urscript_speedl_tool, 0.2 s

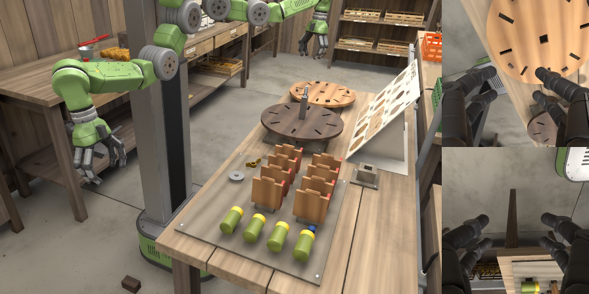R -303 516 727, 19 98 -9, 46 0 89, 67, tips 18 -42 146, 18 41 147, -18 42 147, -18 -42 146. L 413 407 1498, -10 99 -9, 69 0 -72, 50, tips 18 33 147, 18 -33 147, -18 -33 147, -18 33 147. Base. Camera 1414, 1 52 86, 100 -1 0

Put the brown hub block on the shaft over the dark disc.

speedl(in_tool([-0.012, -0.013, 0.014, -0.02, 0.02, 0.00]), a=5) # right
rq_move(118) # right
set_thumb([0.000, 0.000, 0.000]) # right
set_index([0.000, 0.000, 0.000]) # right
set_middle([0.000, 0.000, 0.000]) # right
set_ring([0.000, 0.000, 0.000]) # right
speedl(in_tool([-0.008, 0.020, 0.001, 0.03, 0.01, 0.00]), a=5) # left
rq_move(153) # left
set_thumb([0.000, 0.000, 0.000]) # left
set_index([0.000, 0.000, 0.000]) # left
set_middle([0.000, 0.000, 0.000]) # left
set_ring([0.000, 0.000, 0.000]) # left
set_base([-0.061, 0.050, 0.00])
